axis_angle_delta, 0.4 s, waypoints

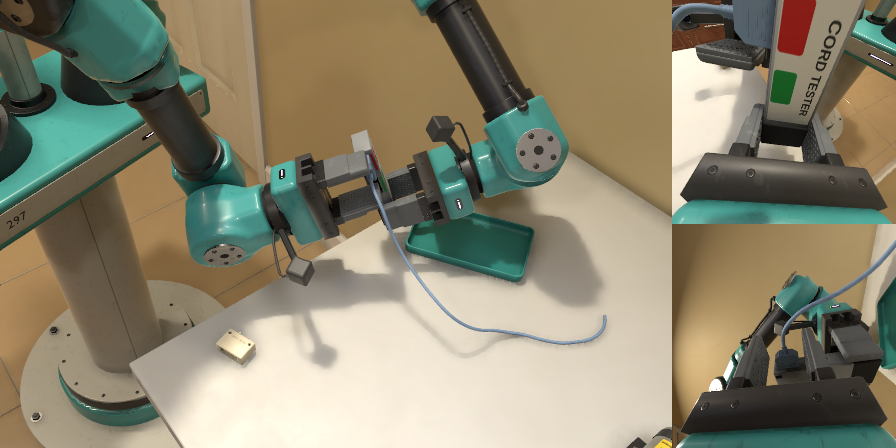R 621 65 167, 67 66 34, 31 17 -94, 42. L 619 125 85, -65 -68 -34, -69 72 -10, 46. Camera 973 -441 731, -43 55 -72, 78 62 1

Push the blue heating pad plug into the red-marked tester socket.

right position: -1.3 -2.4 -0.8; rotation: -0.31 0.77 -0.56 1.1; gripper: 6.0
left position: 0.6 0.5 -0.1; rotation: 0.44 -0.81 -0.40 4.2; gripper: 3.6
